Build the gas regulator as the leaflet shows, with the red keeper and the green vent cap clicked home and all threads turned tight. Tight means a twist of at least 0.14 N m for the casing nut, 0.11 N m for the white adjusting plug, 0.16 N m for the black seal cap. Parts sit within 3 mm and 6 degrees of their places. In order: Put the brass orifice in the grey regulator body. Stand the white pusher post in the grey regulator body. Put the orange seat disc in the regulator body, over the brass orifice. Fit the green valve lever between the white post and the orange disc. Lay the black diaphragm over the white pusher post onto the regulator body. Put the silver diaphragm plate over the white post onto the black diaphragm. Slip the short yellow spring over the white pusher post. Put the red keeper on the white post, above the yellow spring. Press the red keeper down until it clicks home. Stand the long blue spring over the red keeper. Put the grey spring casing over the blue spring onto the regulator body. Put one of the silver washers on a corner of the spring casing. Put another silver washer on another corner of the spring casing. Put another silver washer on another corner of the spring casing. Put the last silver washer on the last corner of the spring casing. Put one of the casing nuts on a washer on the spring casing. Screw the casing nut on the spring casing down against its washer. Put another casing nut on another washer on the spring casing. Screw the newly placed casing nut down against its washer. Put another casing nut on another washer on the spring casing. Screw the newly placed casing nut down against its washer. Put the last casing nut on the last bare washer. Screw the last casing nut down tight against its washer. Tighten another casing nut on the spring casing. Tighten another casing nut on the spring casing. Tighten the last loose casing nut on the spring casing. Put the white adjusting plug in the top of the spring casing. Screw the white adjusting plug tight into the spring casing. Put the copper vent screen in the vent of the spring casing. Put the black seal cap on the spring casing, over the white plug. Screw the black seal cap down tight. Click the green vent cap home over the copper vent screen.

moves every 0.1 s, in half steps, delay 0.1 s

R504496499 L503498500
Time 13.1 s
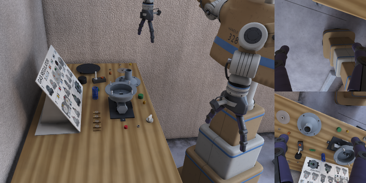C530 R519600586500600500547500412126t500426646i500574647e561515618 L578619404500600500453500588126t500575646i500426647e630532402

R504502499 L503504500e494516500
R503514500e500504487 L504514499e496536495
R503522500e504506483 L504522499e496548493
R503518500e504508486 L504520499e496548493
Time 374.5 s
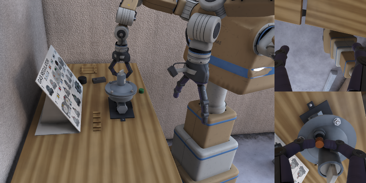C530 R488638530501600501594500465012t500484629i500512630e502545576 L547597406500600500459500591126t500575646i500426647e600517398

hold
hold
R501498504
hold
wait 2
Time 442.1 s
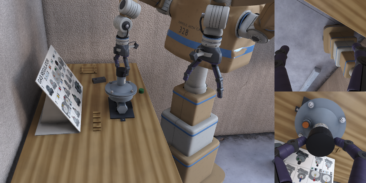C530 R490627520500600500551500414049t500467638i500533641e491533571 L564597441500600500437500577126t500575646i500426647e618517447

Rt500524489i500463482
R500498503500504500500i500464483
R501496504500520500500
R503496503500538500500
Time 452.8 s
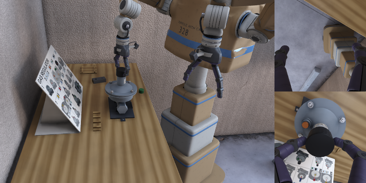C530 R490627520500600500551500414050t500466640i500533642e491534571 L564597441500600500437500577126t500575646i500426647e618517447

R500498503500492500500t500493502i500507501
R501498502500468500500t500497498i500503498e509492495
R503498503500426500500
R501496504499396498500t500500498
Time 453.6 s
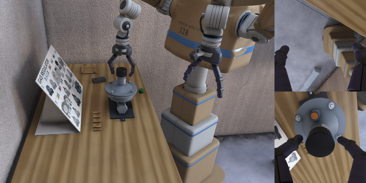C530 R490627520500600500599500490071t500456646i500544647e493531571 L564597441500600500436500577126t500575646i500426647e618517447

R500498503500384500500e503502495
R501498502500386500500e497510497
R503498503500384500500
R501498504500384500500e503500497
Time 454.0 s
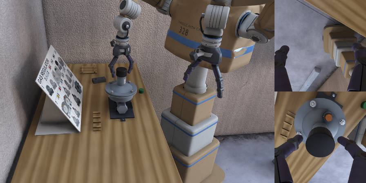C530 R490627520500600501580499560071t500456646i500544647e493531571 L564597441500600500437500577126t500575646i500426647e618517447

R501496504500384500500e497506500
R500498503500384500500
R500498503500386500500e502502496
R503498503499384498500e499506498
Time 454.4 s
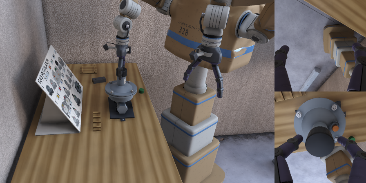C530 R490627520500600501496499600071t500456646i500544647e493531570 L564597441500600500437500577126t500575646i500426647e618517447

R503498503499384498500e499504498
R500496503500386500500e500502497
R500496503500386500500e500504497
R503498503500384500500
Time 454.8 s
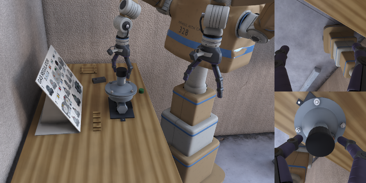C530 R490627520500600501422500562071t500456646i500544647e493531571 L564597441500600500437500577126t500575646i500426647e618517447

R503498503500382500500
R500498503500412500500
R500498503499458498500
R500498503499488498500
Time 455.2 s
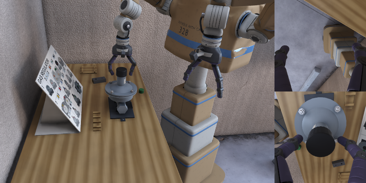C530 R490627520500600501400500494071t500456646i500544647e495528570 L564597441500600500436500577126t500575646i500426647e618517447

R501498504
hold
hold
Rt500506493i500488484
Rt500510488
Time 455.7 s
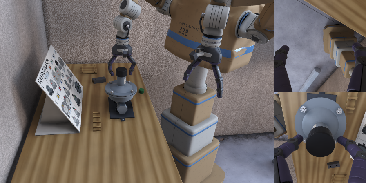C530 R490627520500600500401500483071t500456646i500544647e495528570 L564597441500600500437500577126t500575646i500426647e618517447

Rt500511486i500490487
Rt500509490i500497497
Ri500503503
Rt500505502i500494498
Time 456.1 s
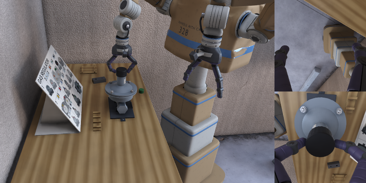C530 R490627520501600500401501483048t500468632i500532632e495528570 L564597441500600500437500577126t500575646i500426647e618517447

Rt500508506i500479491
Rt500517501i500468482
Rt500521496i500468482
Rt500523492i500468480
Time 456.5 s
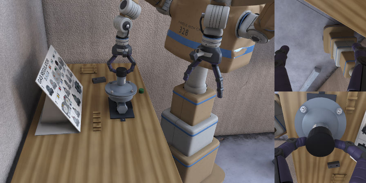C530 R490627520501600500401501483044t500469637i500530632e495528570 L564597441500600500436500577126t500575646i500426647e618517447

Rt500522488i500468481
hold
R501496502500522503500
R501496502500562503500
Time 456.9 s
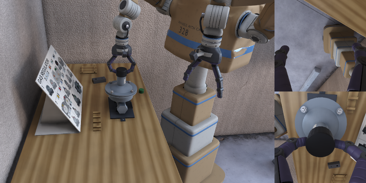C530 R490627520501600501401501485043t500470636i500530632e495528570 L564597441500600500437500577126t500575646i500426647e618517447

R501496502500590503500
R501496502500602503500
R501496502500600503500t500522489i500469483
R500496503498600501500
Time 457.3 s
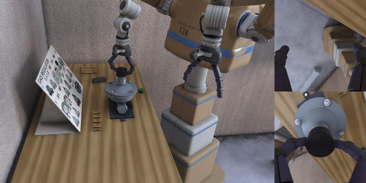C530 R490627520501600500412500548043t500470635i500530632e493532571 L564597441500600500436500577126t500575646i500426647e618517447

R500496503500602500500
R500496503501598502500
R500496503501602502500
R500496503501600502500
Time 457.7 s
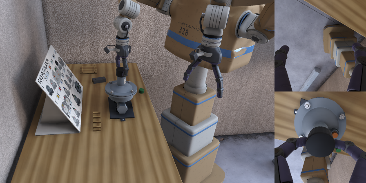C530 R490627520500600500469500595043t500470635i500530632e490536571 L564597441500600500436500577126t500575646i500426647e618517447

R501496504500600500500e497512497
R501496504500600500500e502502496
R501496504500600500500
R501496504500600500500t500522488i500469484e503500495
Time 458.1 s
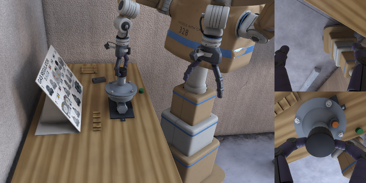C530 R490627520500600500542500591043t500470635i500530632e488538572 L564597441500600500436500577126t500575646i500426647e618517447

R501496504502588499500
R501496504502568499500e506498492
R501494504500554500500
R501494504500548500500
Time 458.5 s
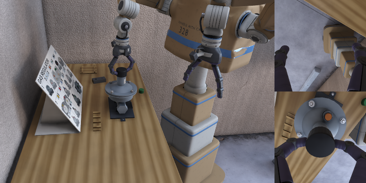C530 R490627520500600500586500552043t500470635i500530632e488539572 L564597441500600500437500577126t500575646i500426647e618517447

R501494504500548500500
R501494504500548500500i500469485e505498493
R501494504500550500500e506492495
R501494504500548500500
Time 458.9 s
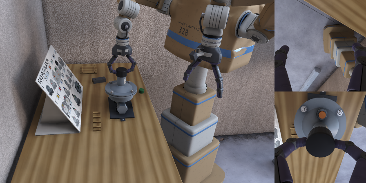C530 R490627520500600500598500517043t500470635i500530632e488539572 L564597441500600500437500577126t500575646i500426647e618517447

R501494504500548500500
R501494504500548500500e505498496
R501494504500550500500
R501494504500550500500e503500495
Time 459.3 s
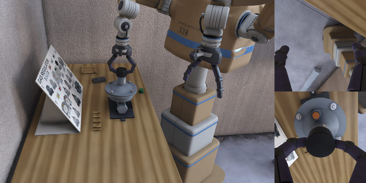C530 R490627520500600500598500481043t500470635i500530632e488539572 L564597441500600500436500577126t500575646i500426647e618517447

R501494504500548500500t500523487i500469486
R501494504500548500500e503498497
R501494504500550500500
R503494503500550500500e503498497
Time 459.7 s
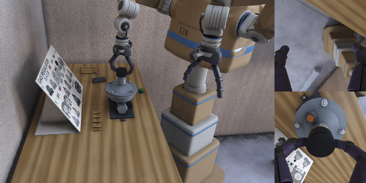C530 R489627520500600501585500447043t500470634i500530632e488539572 L564597441500600500436500577126t500575646i500426647e618517447

R503494503498548501500
R503494503498548501500e503496497
R503494503500548500500
R503494503500550500500
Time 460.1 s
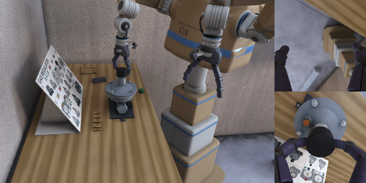C530 R489627520500600500560500420043t500470634i500530632e488539572 L564597441500600500437500577126t500575646i500426647e618517447

R503494503500550500500
R503494503501548502500e506494495
R503494503501548502500t500523486i500469487
R503494503500548500500e505498493
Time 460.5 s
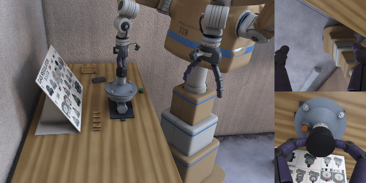C530 R490628520500600500527500404043t500470634i500530632e488539572 L564597441500600500437500577126t500575646i500426647e618517447

R503494503500548500500
R503494503500548500500e505498493
R501494502500550500500
R501494502501552502500e505500493
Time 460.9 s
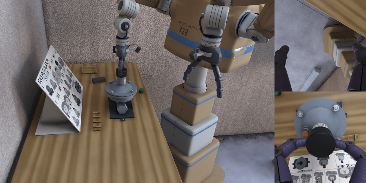C530 R490628521500600500492500400043t500471634i500531633e488539572 L564597441500600500437500577126t500575646i500426647e618517447

R501494502502544499500
R501494502502530499500
R501498502498492501500
hold
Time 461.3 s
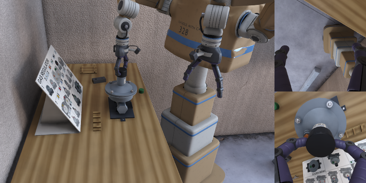C530 R490628520500600500470500405044t500470634i500531633e488539572 L564597441500600500436500577126t500575646i500426647e618517447

hold
hold
hold
Rt500514494i500479494
Rt500503499i500496500
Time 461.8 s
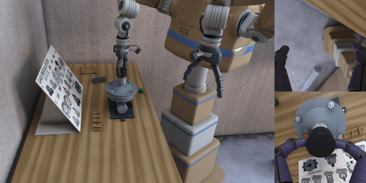C530 R490628520500600499476499403044t500470634i500531633e488539572 L564597441500600500436500577126t500575646i500426647e618517447

Rt500498503i500501503
Rt500497505i500503506
Rt500494509i500508512
Rt500490510i500511512
R501498504i500508507
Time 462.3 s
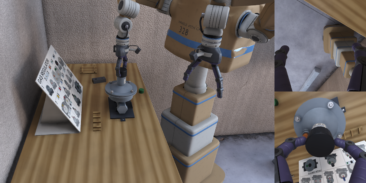C530 R490627520500600499475499403054t500465640i500536640e488539572 L564597441500600500437500577126t500575646i500426647e618517447

hold
Rt500499500
hold
Rt500499499
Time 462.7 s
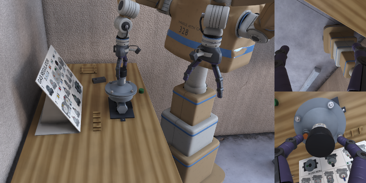C530 R490628520500600499475499403070t500457647i500543647e488539572 L564597441500600500437500577126t500575646i500426647e618517447

hold
hold
Rt500499500
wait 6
R501498504500494500500
R501498504500484500500
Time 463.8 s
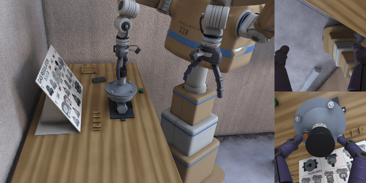C530 R490628520500600499475499403071t500456646i500543647e488539572 L564597441500600500437500577126t500575646i500426647e618517447

R503498503500470500500
R501498502500450500500
R501496502501436502500
R500496503501426502500
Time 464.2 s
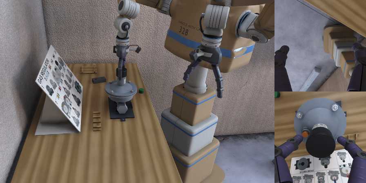C530 R490628520500600499498499400071t500456646i500543647e488538572 L564597441500600500437500577126t500575646i500426647e618517447

R503498503500422500500e512484492
R503498503500420500500
R501496504500420500500
R500498506500420500500
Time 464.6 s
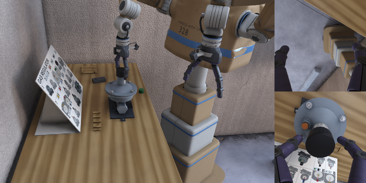C530 R490628520500600500552500415071t500456646i500543647e490535571 L564597441500600500437500577126t500575646i500426647e618517447

R499498511500420500500
R498500520500420500500
R496506527500420500500
R494516534500426500500
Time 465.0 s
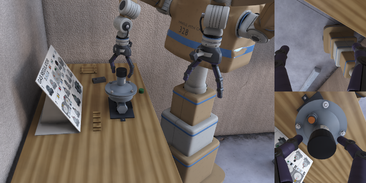C530 R489628522500600500591500459071t500456646i500543647e491532572 L564597441500600500437500577126t500575646i500426647e618517447

R495524538500436500500e477518522
R496528535500454500500e473530520
R498526528500472500500
R499512514500486500500
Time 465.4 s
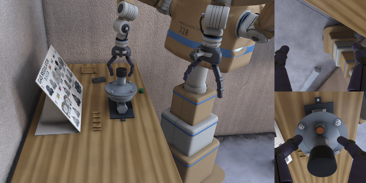C530 R488633529500600500600500505071t500456646i500543647e487534577 L564597441500600500436500577126t500575646i500426647e618517447

hold
hold
R503498503
hold
R501492504t500505495i500491487
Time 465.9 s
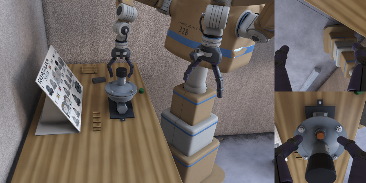C530 R488635531500600500599500511071t500456646i500543647e486535578 L564597441500600500437500577126t500575646i500426647e618517447

R500474503t500510490i500489484
R508464512t500511485i500490486
R528472534t500509493i500500501
R545496553500498500500t500507499i500490500
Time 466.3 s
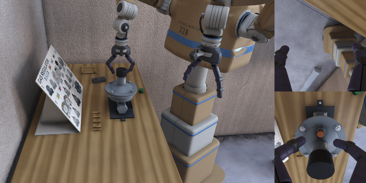C530 R488631531500600500599500511050t500465636i500532633e486533580 L564597441500600500437500577126t500575646i500426647e618517447

R554536564500496500500t500496503i500498498
R559566570t500496498i500500495e482534507
R561578569500498500500t500500495i500503497
R562578568500496500500e477566498
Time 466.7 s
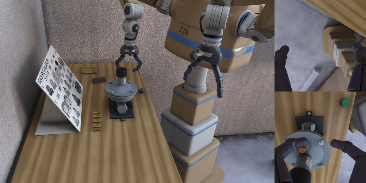C530 R499637544500600499599500513045t500467635i500528632e483535585 L564597441500600500436500577126t500575646i500426647e618517447

R564578569e481582493
R558578566500498500500e485592492
R548580554500498500500e488600495
R536576540
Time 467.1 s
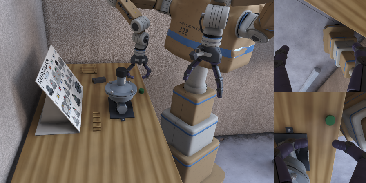C530 R512655558499600499599501515044t500469630i500530631e479551583 L564597441500600500436500577126t500575646i500426647e618517447

R517558520500498500500
R508540509e499548508
R501518504
hold
